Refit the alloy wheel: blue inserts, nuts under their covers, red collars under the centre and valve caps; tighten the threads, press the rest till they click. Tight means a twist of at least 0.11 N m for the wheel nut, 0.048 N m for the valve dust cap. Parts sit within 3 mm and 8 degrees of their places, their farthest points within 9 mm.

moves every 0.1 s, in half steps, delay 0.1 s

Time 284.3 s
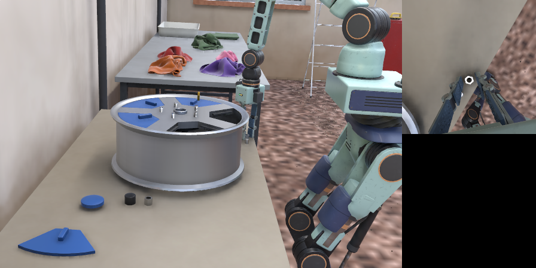C519 R549636649500600500577500564034e567481638

hold
hold
hold
R500486500500498500500
R500460500500496500500
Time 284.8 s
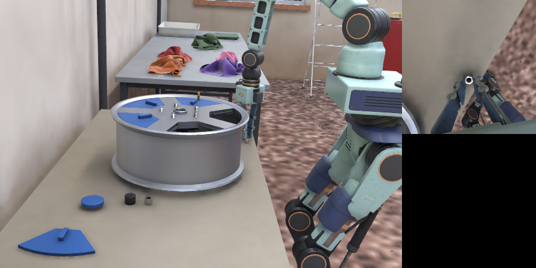C519 R549636649500600500576500564018e567481638

R498426499500476500500
R497400495500442500500
R489388488500416500500
R479388481498402499500
R465392470498396499500
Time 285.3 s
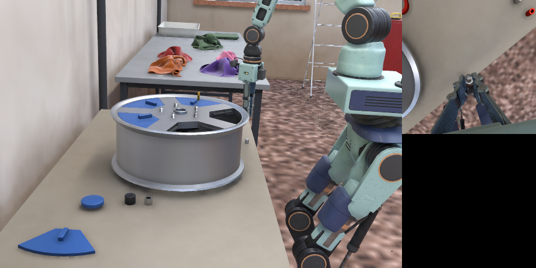C519 R548612647500600501538500592018e580464633

R453402460498394499500
R441416448498396499500
R430426437500396500500
R422440430499394502500
R418452427497394500500e485512509
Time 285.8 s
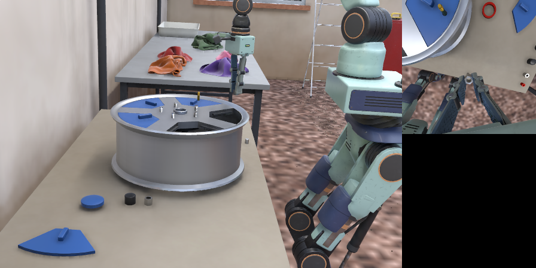C519 R533588634500600501445499583018e592453626

R413464423498396499500e469524519
R413472420500396500500
R413480420499396502500
R414484421499398502500
R411486419499398502500
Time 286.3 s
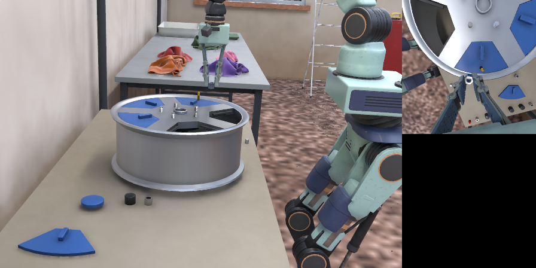C519 R510579612501600500400501499018e583460629

R411490419499398502500
R414498419499400502500
R417506424499408502500
R435518440500430503500e436560485
R460532463500462503500
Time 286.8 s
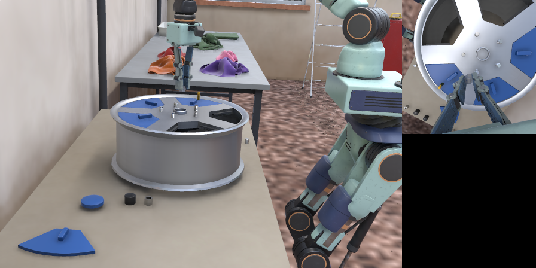C519 R489578593501600500433501425018e562475628

R486530486499486502500
R495514496
R500504500
hold
hold
